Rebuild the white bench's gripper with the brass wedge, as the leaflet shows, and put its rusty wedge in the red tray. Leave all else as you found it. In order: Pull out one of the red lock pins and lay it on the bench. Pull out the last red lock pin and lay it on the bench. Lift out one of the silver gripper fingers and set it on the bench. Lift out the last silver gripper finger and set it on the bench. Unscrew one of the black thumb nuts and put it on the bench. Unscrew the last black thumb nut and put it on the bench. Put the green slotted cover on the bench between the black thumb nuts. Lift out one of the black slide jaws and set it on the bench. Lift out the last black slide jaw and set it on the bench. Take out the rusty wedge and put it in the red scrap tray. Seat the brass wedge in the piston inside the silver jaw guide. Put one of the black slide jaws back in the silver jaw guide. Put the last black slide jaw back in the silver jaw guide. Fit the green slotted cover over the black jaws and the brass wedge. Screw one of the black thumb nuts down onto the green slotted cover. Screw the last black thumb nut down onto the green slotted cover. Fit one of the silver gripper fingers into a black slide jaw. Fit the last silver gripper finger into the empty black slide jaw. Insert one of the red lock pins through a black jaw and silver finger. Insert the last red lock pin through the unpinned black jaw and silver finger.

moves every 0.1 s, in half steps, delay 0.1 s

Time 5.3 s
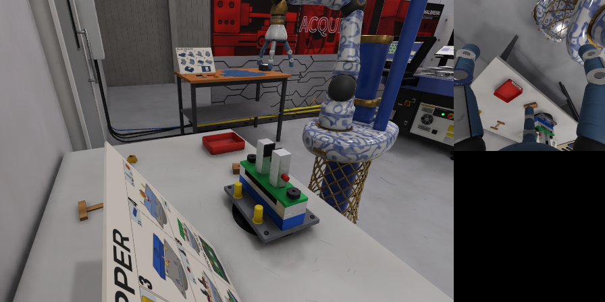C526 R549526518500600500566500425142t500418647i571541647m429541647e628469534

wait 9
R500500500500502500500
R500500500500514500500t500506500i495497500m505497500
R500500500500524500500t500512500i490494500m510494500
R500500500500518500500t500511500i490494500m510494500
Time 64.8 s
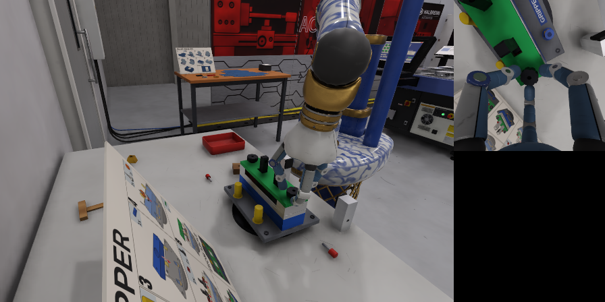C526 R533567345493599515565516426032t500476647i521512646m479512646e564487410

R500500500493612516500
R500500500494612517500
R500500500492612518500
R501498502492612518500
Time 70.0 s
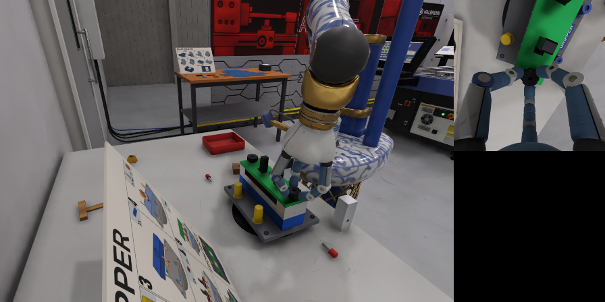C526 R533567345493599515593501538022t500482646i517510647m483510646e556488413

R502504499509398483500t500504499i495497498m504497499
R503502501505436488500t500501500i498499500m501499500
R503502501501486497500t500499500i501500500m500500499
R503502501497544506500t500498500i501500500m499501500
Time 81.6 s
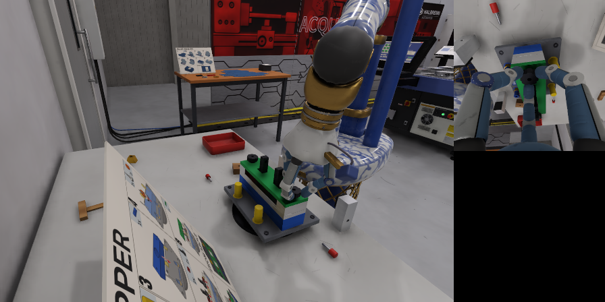C526 R533567345493599515400493502022t500481646i516509645m482509647e574488406

R498500501509390483500i497498499m510497496
R498500501509390483500
R500500500509390483500
R499500498508392482500
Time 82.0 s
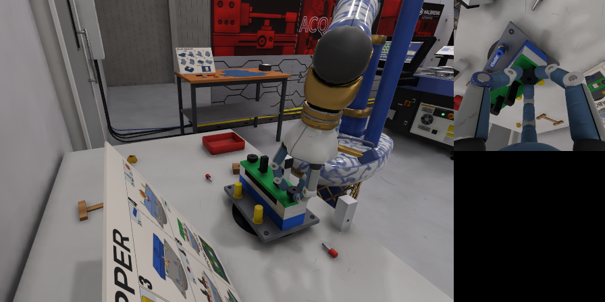C526 R533567345493599515429505430022t500480646i517508645m483509646e570487408

R499500498508392482500
R500500500508390482500
R500500500509390483500i496501499m508498497
R500500500509390483500
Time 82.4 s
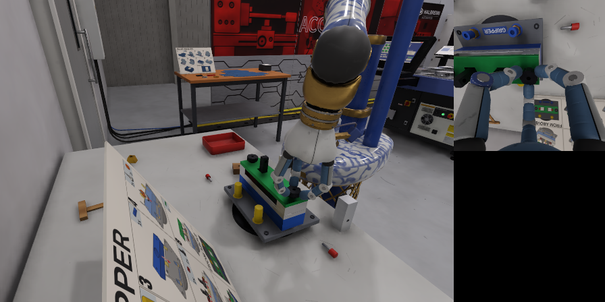C526 R533566345493599515502515401023t500480647i518507646m484509646e566487410

R499502498509390483500e488502503
R500502500508390482500
R500502500509392483500
R502502499509392483500t500507498i494498498m506498498
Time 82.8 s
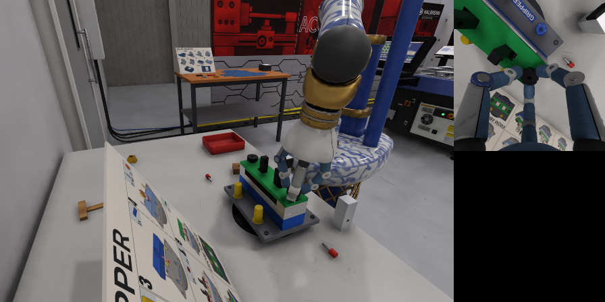C526 R533566345493599515567516427023t500480646i518509646m484509645e563487411

R502502499509390483500
R503502501508390482500t500506498i494495498
R501502502508390482500
R501502502508390482500t500505498i494493497m506500498
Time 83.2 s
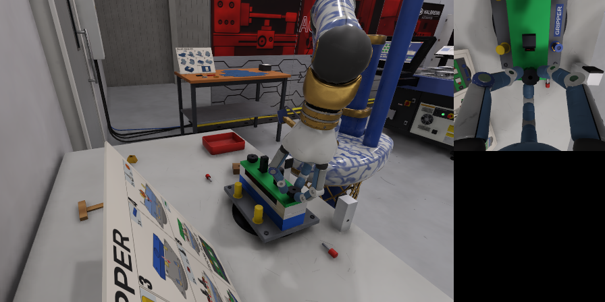C526 R533566345493599515599506508022t500481646i518511647m484507645e558488412

R501502502509390483500
R501502502509390483500
R499502503507398484500t500503499i495495497m505501499
R499502503506436490500t500501500i498498499m502500500
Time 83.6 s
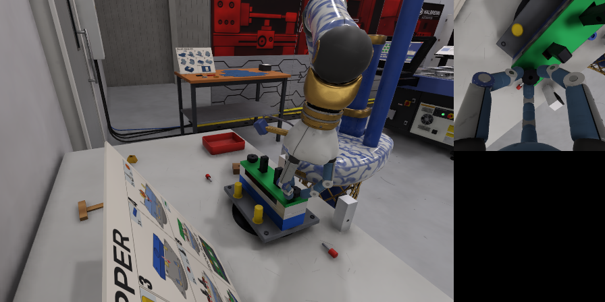C526 R533566345493599515571494571022t500482646i519511647m485508645e555489413

R498502501501486497500t500499500i500501500m499500500
R498502501497544506500t500498500i501501500
R498500501494586513500t500498500i502501500m499501500
R500500500493604516500t500498500i502501500m498501500
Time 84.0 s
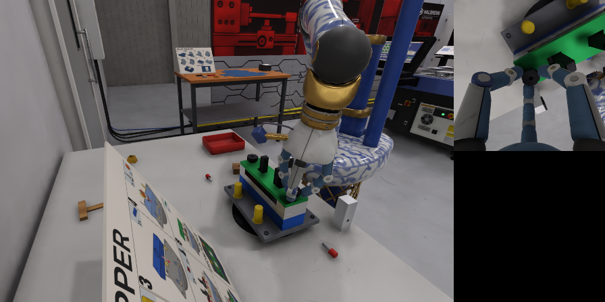C526 R533567345493599515566493575026t500480646i519512647m483509646e555489413

R500500500493608516500t500498500i502501500
R500500500494608517500m498500499
R500500500494608517500t500498500m499501500
R501498502494608517500i500500499
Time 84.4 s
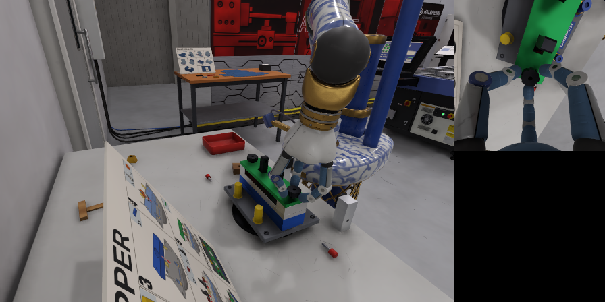C526 R533567345493599515599504516029t500478646i521513647m481509646e558488412

R499498503491606517500m499502501
R500498500491606517500
R500500500493608516500
R500500500493608516500i500499500
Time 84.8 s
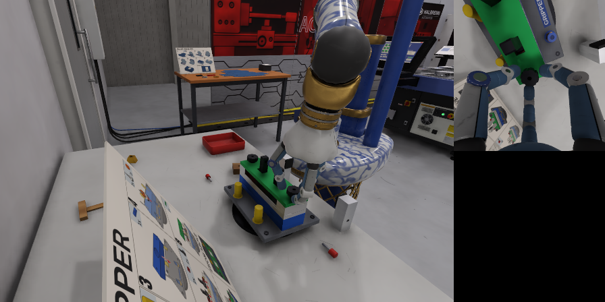C526 R533567345493599515580514442031t500477646i521513647m480511646e562487411

R500500500494608517500
R500498500494606517500
R500500500491606517500
R498500501491608517500
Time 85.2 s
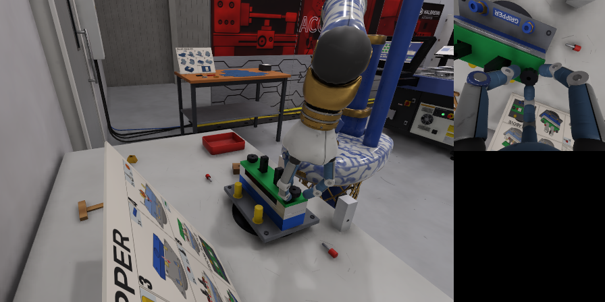C526 R533567345493599516503516401031t500477646i521512647m480511646e567487409

R500500500491608517500
R502500499493606516500
R500498500493606516500
R498498501492608518500e526504489
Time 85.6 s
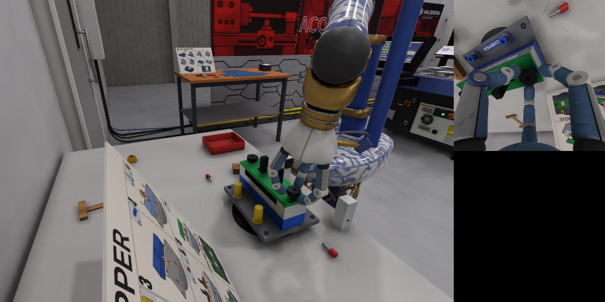C526 R533567345493599515439508421031t500477646i521512647m480511646e569487408

R498500501493600516500
R501498502489556504500
R498498504483510494500
R499498505479488491500
